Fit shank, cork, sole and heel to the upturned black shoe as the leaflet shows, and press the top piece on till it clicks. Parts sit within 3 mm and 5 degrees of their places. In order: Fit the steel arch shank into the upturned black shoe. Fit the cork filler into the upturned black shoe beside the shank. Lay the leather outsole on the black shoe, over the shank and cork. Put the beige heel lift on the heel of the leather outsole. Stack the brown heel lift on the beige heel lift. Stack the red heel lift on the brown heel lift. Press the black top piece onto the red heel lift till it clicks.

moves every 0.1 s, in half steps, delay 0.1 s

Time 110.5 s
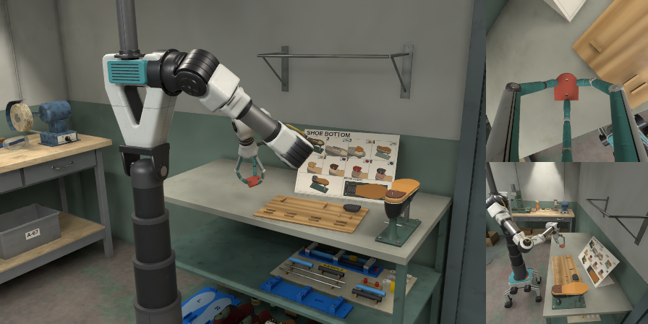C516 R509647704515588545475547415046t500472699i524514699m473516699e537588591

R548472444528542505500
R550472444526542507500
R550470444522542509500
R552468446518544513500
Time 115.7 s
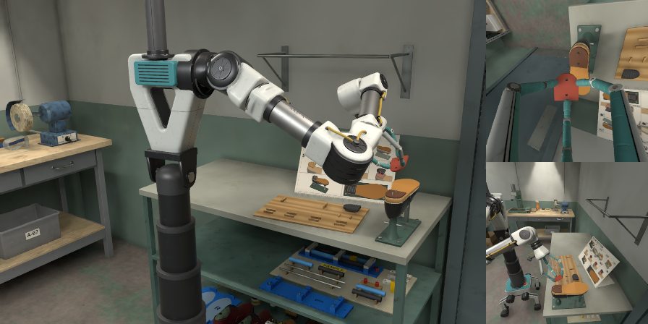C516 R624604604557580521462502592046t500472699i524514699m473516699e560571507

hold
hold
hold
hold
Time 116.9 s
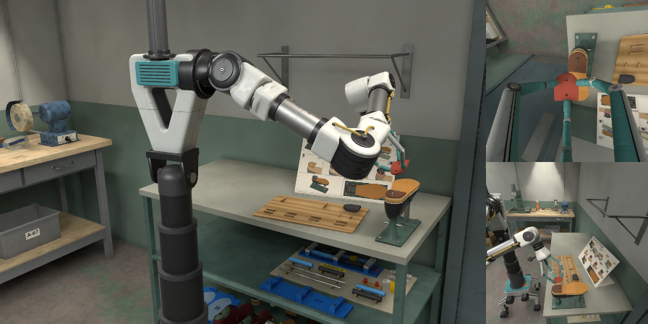C516 R622608605544588516461503592046t500472699i524514699m473516699e565567512

R508528500486500546500
R508528500486500546500
R510530500486500544500
R510534498487500540500
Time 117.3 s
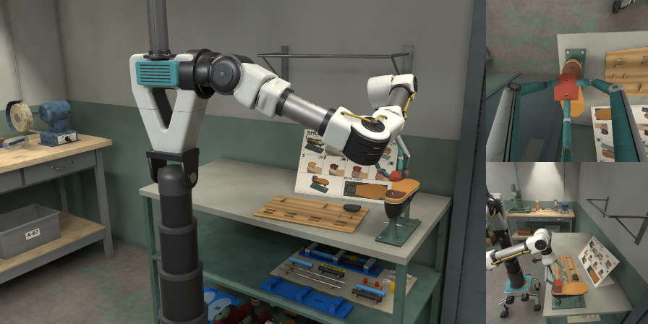C516 R622615605519598508461500592046t500472699i524514699m473516699e572561521

R508538498489500536500
R504536498493500524500
R500532500495500514500
R498520498498500504500
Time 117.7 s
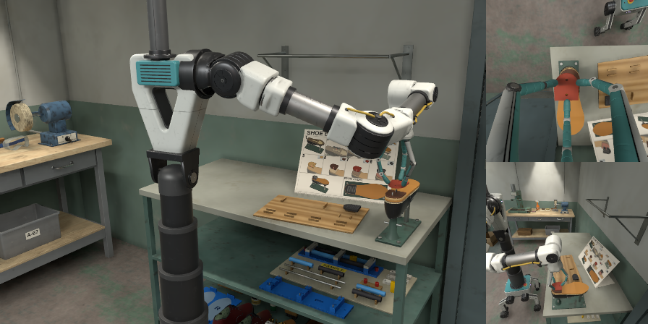C516 R623622604500600502461498592046t500472699i524514699m473516699e574563529

hold
hold
hold
hold
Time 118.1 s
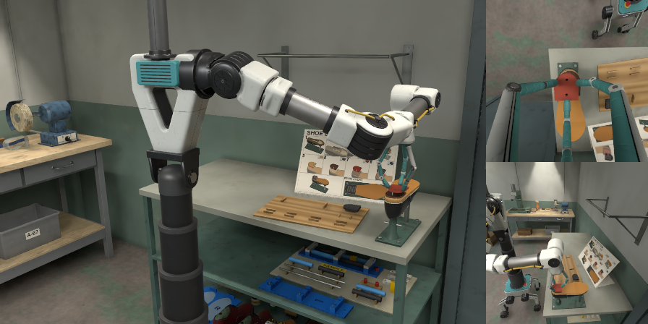C516 R623624604499600501461499592046t500472699i524514699m473516699e574563529

R494498502
R490500504
R486502505
R488506504
R492508502
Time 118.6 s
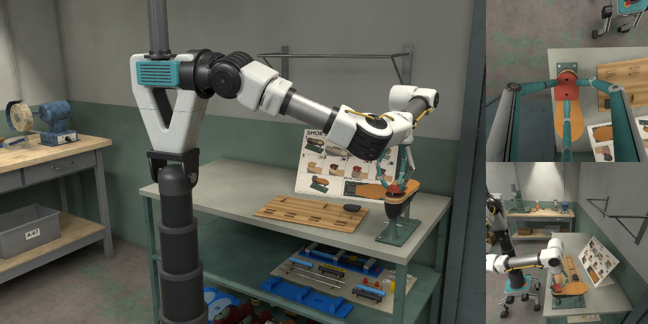C516 R622624605499600501461499592046t500472699i524514699m473516699e574564529

R496510500
R496512500
R496512500
R496508500
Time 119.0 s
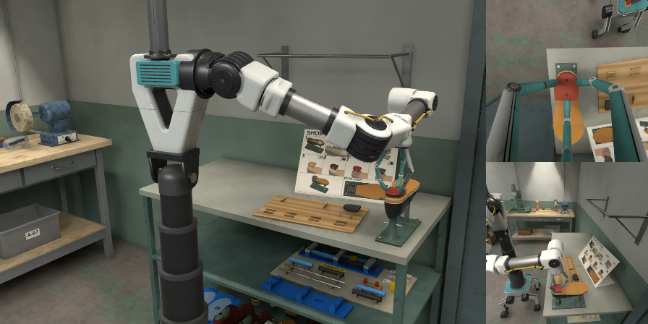C516 R621627605499600501461499592046t500472699i524514699m473516699e574565529

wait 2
R498498498
Rt500509498i487492496m514492496
Rt500500499i497498498m505497498
Rt500492501i506503500m496502500
Rt500490501i509505500m494504500
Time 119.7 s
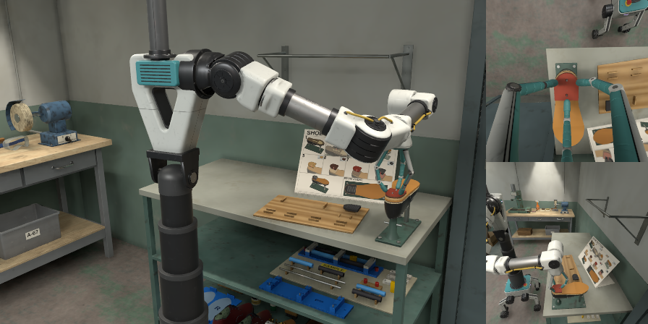C516 R622628605499600501461499592047t500471698i525514699m473516699e574565529

Rt500489502i510506501m492504501
Rt500495500i505503500
Rt500499500m499501500
hold
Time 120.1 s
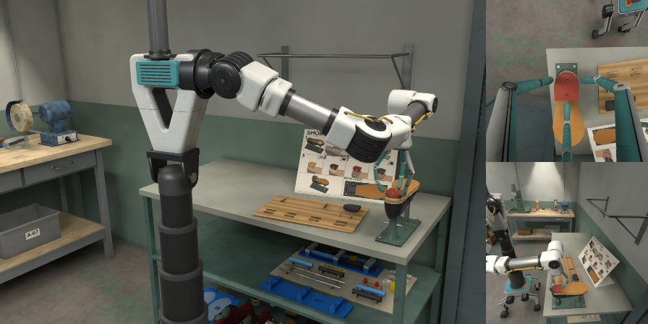C516 R622628605499600501461499592066t500461700i534519699m466520699e574565529

Rt500501500m501500500
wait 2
R496484502t500497500i503502500m497501500
R494472506502498494500t500495500i504503500m495502500
R487460516507496484500
R479456527511492472500
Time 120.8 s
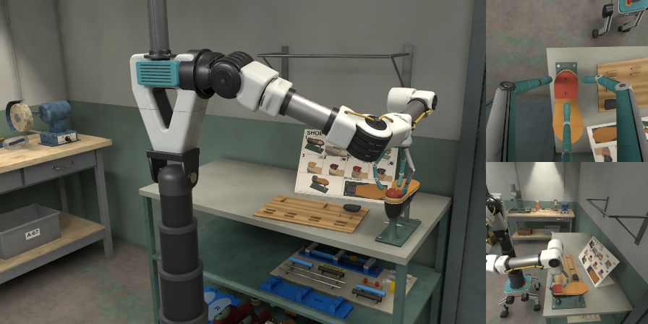C516 R622624606502600502460499592074t500457700i537522699m462521699e574563528

R473462537513490464500
R472474541515490461500i501500500
R470488543518490459500
R472498543518488459500
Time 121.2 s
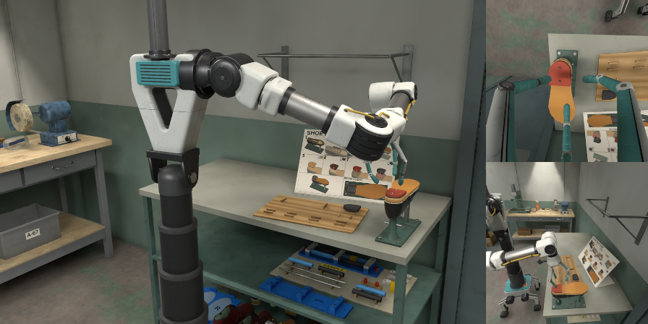C516 R619620613524597511455500589075t500456700i538522699m462522699e572562522

R472506545518488459500
R472512545517486461500
R470520549517486461500
R470528555517482463500
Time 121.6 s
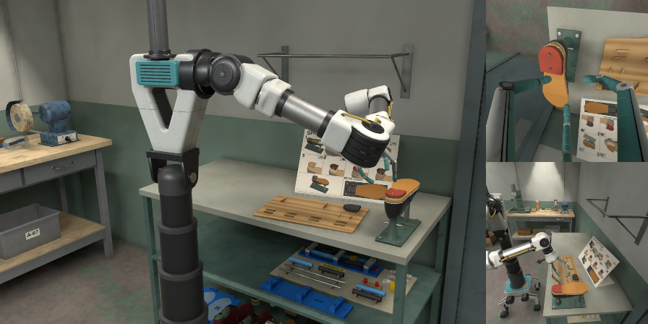C516 R616621622544587523449503586075t500456700i538522699m462522699e568566517

R465542571511476470500
R463554587503468480500
R462564599494464488500
R464572601490464492500
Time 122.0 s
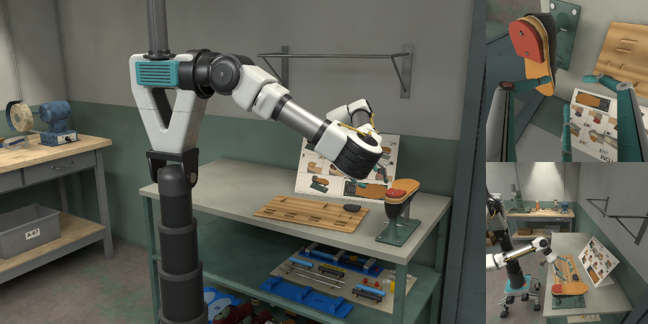C516 R611629636551579534436508576076t500456700i538522699m462522699e565575522

R466572597486464501500
R469570593482466511500
R473564589477470519500
R475560587475472523500
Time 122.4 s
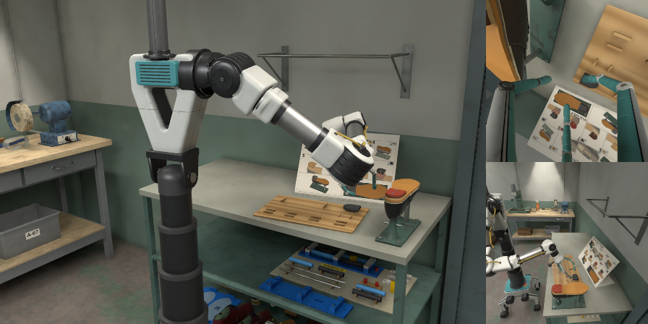C516 R605642652541584535422512561076t500456700i538522699m462522699e564583538

R475552581477478523500
R475544569479482519500
R480536551486488511500
R485526533492492506500
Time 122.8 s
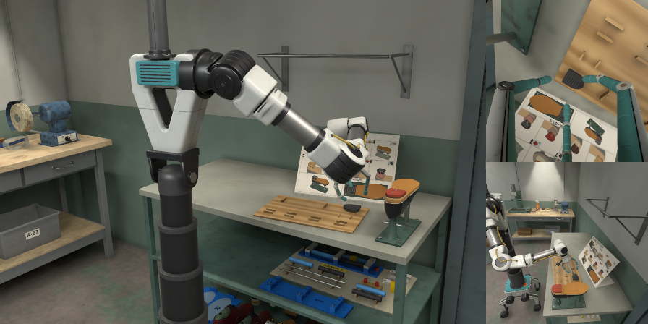C516 R601652664527592528414510550076t500456700i538522699m462522699e564587556

R491516516
hold
hold
hold
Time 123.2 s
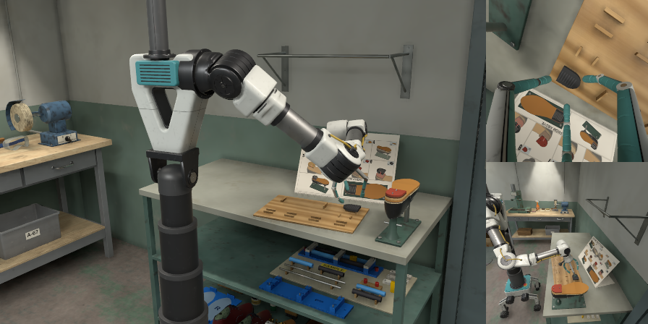C516 R600654666526593527413510549076t500456700i538522699m462522699e563588559

hold
hold
hold
R498496498
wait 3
R502504504494500506500t500503500i498499500m503499500
R506510506487500514500i497498500m504498500
R510516512479500521500t500507499i491495499m509495499
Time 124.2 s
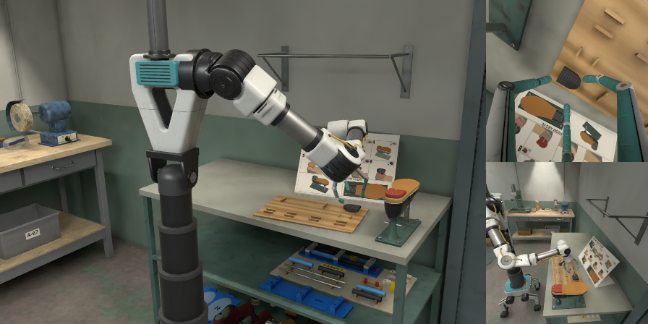C516 R600655666523594524413509548071t500458700i537521699m464521700e563588562

R509520514473500527500t500502500i498499500m502499500
R511522516469500529500t500505499i495497499m505497499
R511522514469500529500t500498501i502501501m497502501
R508526512475500523500
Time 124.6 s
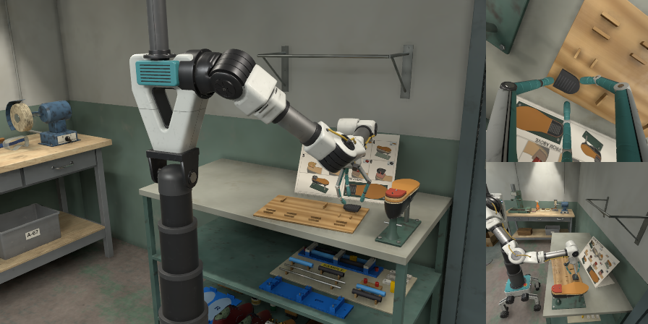C516 R602660668507599508412502548061t500463699i532518699m469518699e563583579

R506530510483500515500i503502501
R502528504492500508500
R500522502
R498512500
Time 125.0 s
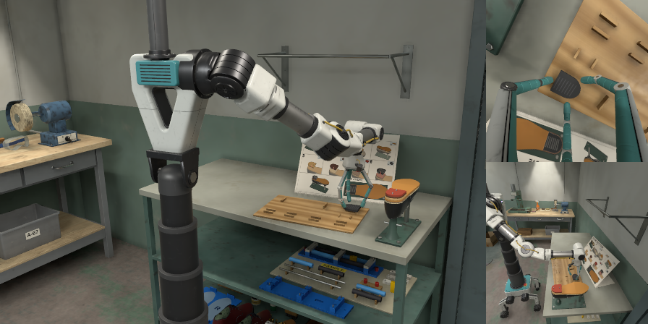C516 R602665669499600500412499547067t500460700i534520700m466520700e562580589

R498504500
hold
Rt500504500i497499500m503498500
Rt500506500i496497500m505497500
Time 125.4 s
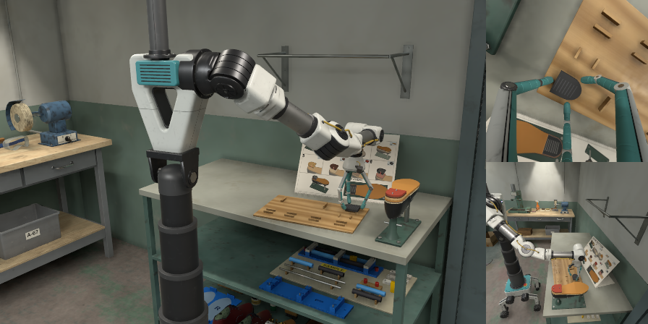C516 R603666669499600500412500547066t500461700i534520700m466520700e562580590

Ri496497500
Rt500506500i496497500m505497500
Rt500506500i495498500m505497500
Rt500506500i495498500m505497500
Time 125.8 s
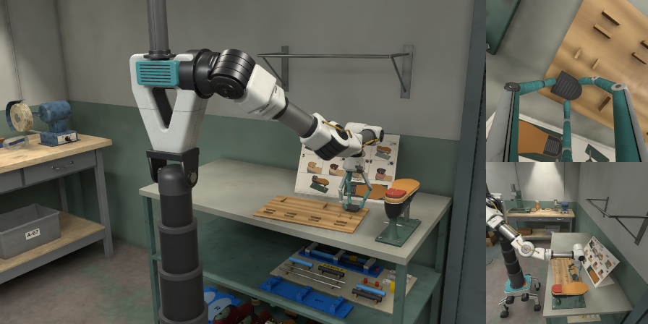C516 R603666669500600500412500547054t500468700i529517700m471517700e562580589

Rt500503499i497498499m504498499
Rt500507498i491494498m510494497
Rt500507498i491495498
Rt500508498i490495498m510494498
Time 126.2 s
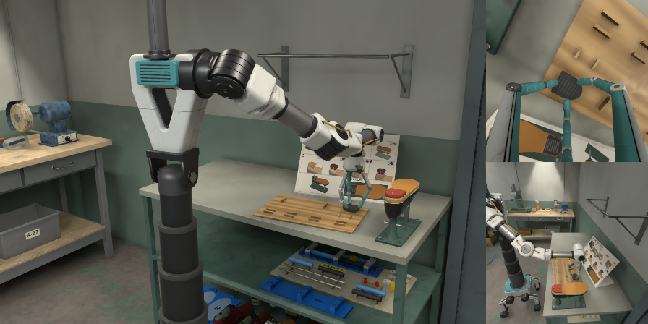C516 R603666669500600500412500547045t500473699i527514699m474514699e562580589

Rt500507498i489495497m512494497
R496492498t500508498i487494497m513493497
R496484498t500509498i486493496m514492496
R498474498t500511498i484492496m516492496
R498466500
R498472500
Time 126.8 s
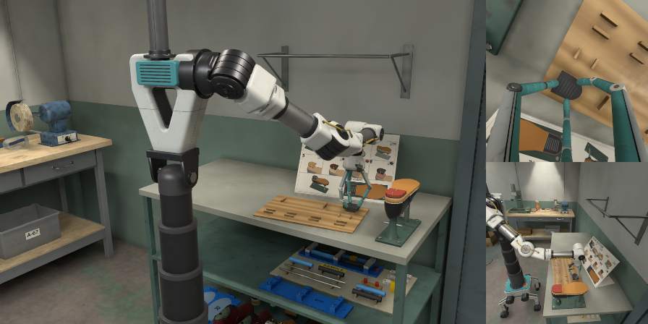C516 R603663669500600500412500547045t500473699i527515699m474514699e562580589

hold
hold
hold
R498482498
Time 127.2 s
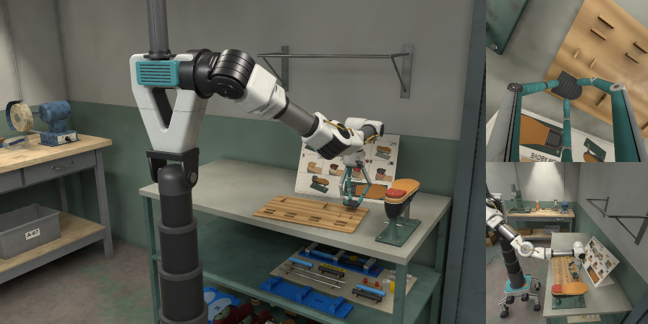C516 R603661669499600500412500547045t500474699i527515699m474515699e563579588

R498466494502498498500
R498450488508492490500
R497444480515486483500
R495444474521482475500
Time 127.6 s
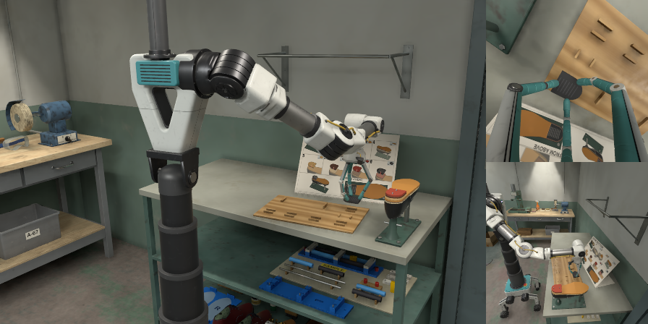C516 R603655668504600504410502544045t500474699i527515699m474515699e565580582

R495448472525480469500e512518388
R497454470527480465500
R497458470525480465500
R497460468523480463500
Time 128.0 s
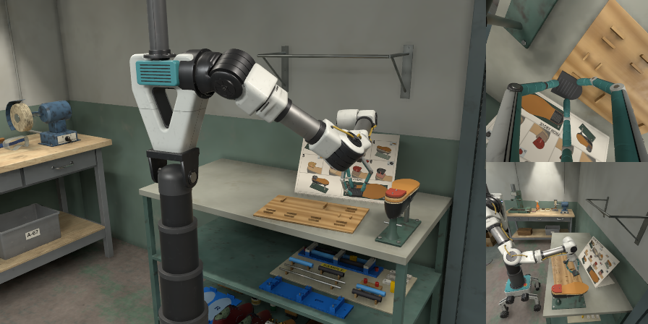C516 R605647664522595520407514535045t500474699i527515699m474515699e567582562

R497462468521480463500
R499464466517480461500
R499462462513478460500
R502460458507476462500
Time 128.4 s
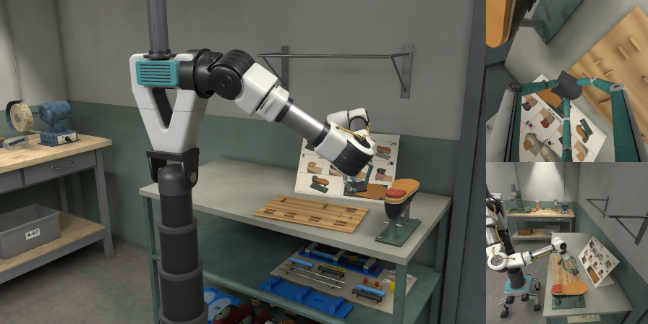C516 R606640659539585534409532526045t500474699i527515699m474515699e569579545

R504458454499472466500
R508454450489470470500
R512454446481468475500
R514454444475468479500
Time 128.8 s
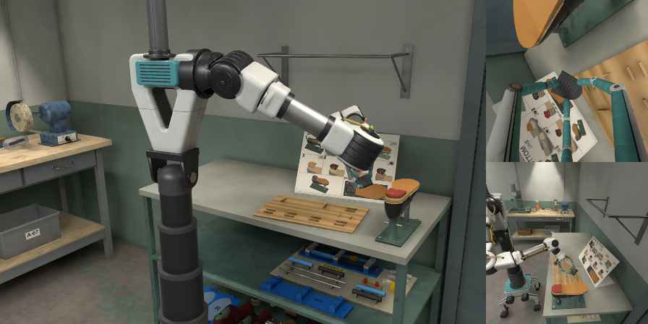C516 R608632652548578539413549509045t500474699i527515699m474515699e572570534

R514456442471468483500
R514460446466470493500
R514462450464472503500
R516466457464474513500
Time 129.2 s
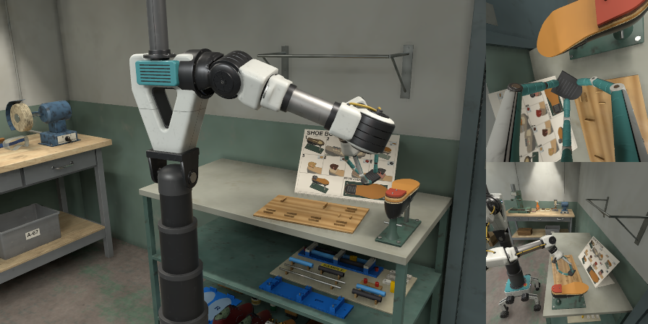C516 R611626642547582533417554484045t500474699i527515699m474515699e576558529

R515470461463474517500
R515472463465474521500
R515474465465476525500
R515476465467476527500
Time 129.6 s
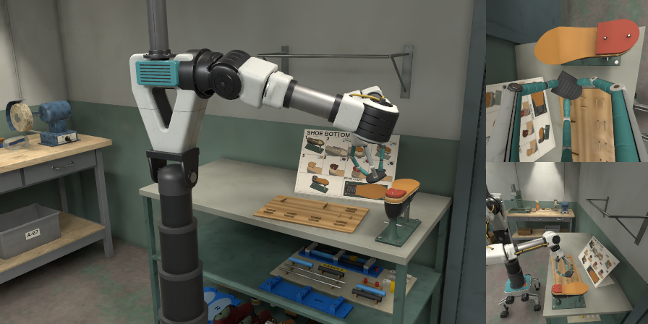C516 R614622634533592521416539462045t500474699i527515699m474515699e578553531

R513480464469476529500
R515480461473474529500
R516480459475474531500
R518482453477472531500
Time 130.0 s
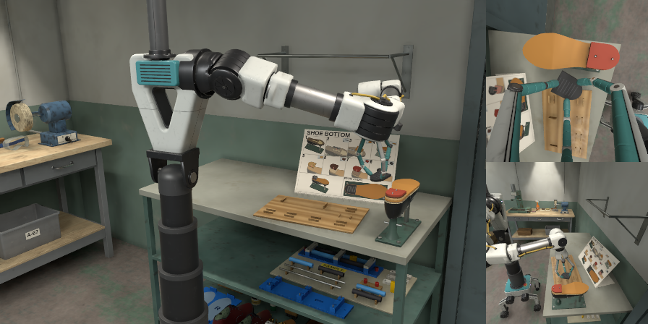C516 R616620627514599508419516444045t500474699i527515699m474515699e580553536

R520484447479470529500
R522488433485466521500
R523492421492464512500
R521500419496466506500
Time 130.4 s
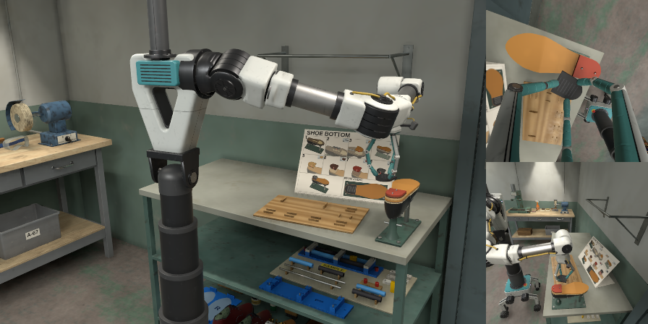C516 R619618616499600499430499429045t500474699i527515699m474515699e581551536

R517508427498472502500
R512514448500480500500
R507518468
hold
